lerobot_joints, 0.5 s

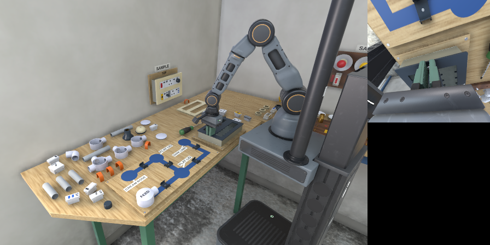R joints -33 28 128 0 24 120, 353 193 68, 0 0 -100, 100 5 0, 8. Torso joints 577. Base. Camera -288 922 626, 68 -57 -46, -65 -76 0
{"j1.pos": -33.3, "j2.pos": 28.4, "j3.pos": 127.6, "j4.pos": 0.3, "j5.pos": 23.8, "j6.pos": 120.3, "grip.pos": 8, "t1.pos": 577.1, "forward.pos": 0.0, "left.pos": 0.0, "turn_left.pos": 0.0}

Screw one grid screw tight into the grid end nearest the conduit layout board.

{"j1.pos": -33.2, "j2.pos": 28.3, "j3.pos": 127.6, "j4.pos": 0.1, "j5.pos": 23.8, "j6.pos": 162.2, "grip.pos": 24, "t1.pos": 577.1, "forward.pos": 0.0, "left.pos": 0.0, "turn_left.pos": 0.0}
